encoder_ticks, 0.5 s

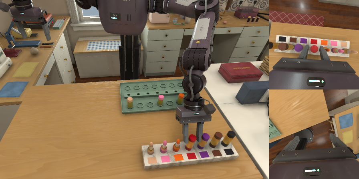R joints -16 140 24 107 -73 45 132, 445 -322 1184, 0 0 -100, 0 -100 0, 110. L joints 98 42 -117 60 -51 -2 -51, 711 397 974, 46 14 -88, 30 -96 0, 39. Torso joints 771. Base. Camera 1072 243 1500, -74 -13 -66, -18 98 1
1866,3641,2325,3261,1219,2559,3551,110,3167,2521,713,2730,1467,2031,1472,39,771,0,0,2048

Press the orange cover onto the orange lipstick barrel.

1867,3640,2325,3262,1219,2559,3552,110,3248,2629,732,2911,1392,1974,1505,39,771,0,0,2048
